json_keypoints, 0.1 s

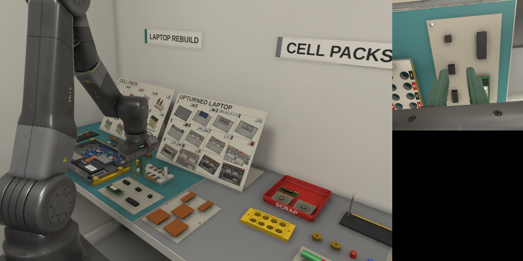R 405 104 84, 1 -1 -100, -100 0 -1, 24. Base. Camera -111 -556 553, 72 59 -35, 64 -77 3
{"arm": {"points": [403.6, 104.6, 203.7, 426.7, 103.8, 83.9, 382.5, 103.8, 83.5]}, "base": [0.0, 0.0, 0.000]}

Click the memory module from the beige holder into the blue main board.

{"arm": {"points": [375.8, 147.2, 204.3, 398.3, 147.2, 84.4, 354.1, 147.2, 84.2]}}
